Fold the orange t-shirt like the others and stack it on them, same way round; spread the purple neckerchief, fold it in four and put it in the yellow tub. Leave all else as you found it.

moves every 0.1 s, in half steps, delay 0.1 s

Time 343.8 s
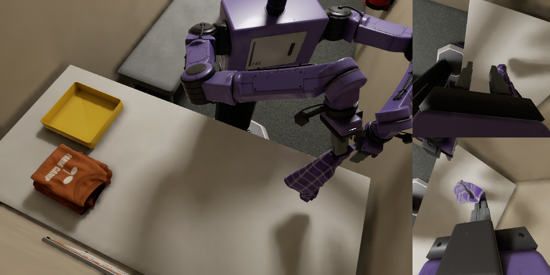C561 R587656329531590471520464409002e498641371 L629709352500600500465500406039e677653421

hold
hold
hold
hold
hold
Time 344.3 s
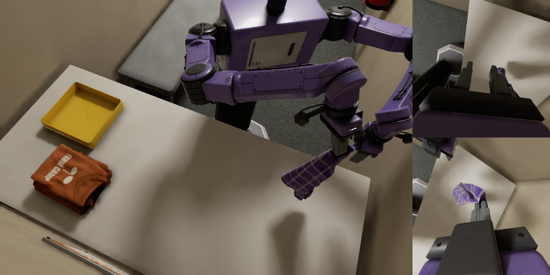C561 R587656329531590471520464409002e498641371 L629709352500600500465500406039e677653421

hold
hold
hold
hold
hold
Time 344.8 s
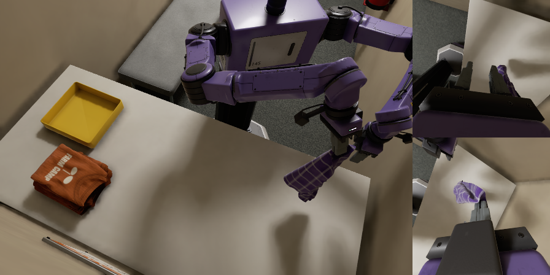C561 R587656329531590471520464409002e498641371 L629709352500600500465500406039e677653421

hold
hold
hold
hold
hold
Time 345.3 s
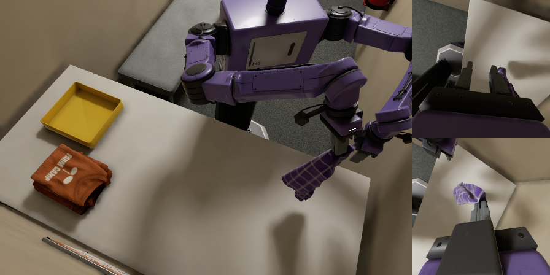C561 R587656329531590471520464409002e498641371 L629709352500600500465500406039e677653421

hold
hold
hold
hold
hold
